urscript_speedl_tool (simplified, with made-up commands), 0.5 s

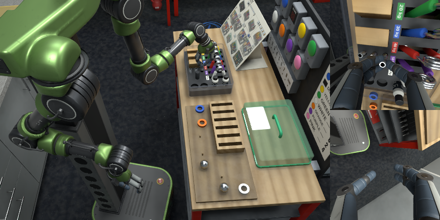R -195 1119 502, 34 94 -9, 91 -35 -24, 40, tips 0 -29 145, 12 28 146, -12 28 146. L 149 1123 1226, -10 99 -1, 99 10 4, 2, tips 0 9 145, 12 -10 146, -12 -10 147. Base. Camera 2077, -4 78 63, 100 6 0

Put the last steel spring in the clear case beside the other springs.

right: speedl(in_tool([0.000, 0.000, 0.000, 0.00, 0.00, 0.00]), a=5)
right: rq_move(175)
right: set_thumb([0.000, 0.000, 0.000])
right: set_index([0.000, 0.000, 0.000])
right: set_middle([0.000, 0.000, 0.000])
left: speedl(in_tool([0.000, 0.002, 0.015, 0.02, -0.03, 0.00]), a=5)
left: rq_move(255)
left: set_thumb([0.000, 0.000, 0.000])
left: set_index([0.000, 0.000, 0.000])
left: set_middle([0.000, 0.000, 0.000])
set_base([0.000, 0.000, 0.000])
